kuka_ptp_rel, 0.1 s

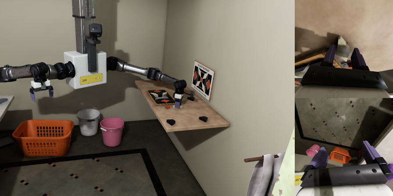R joints 154 84 -135 112 102 -106 27, 379 -492 1047, 0 0 -100, 0 -100 0, 94. L joints 74 46 -68 56 75 -92 36, 640 473 848, 0 0 -100, 48 -88 0, 46. Torso joints 224. Base. Camera 1777 -921 1636, -68 63 -39, 66 75 6

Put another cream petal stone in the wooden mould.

L: GRIP(25.0)
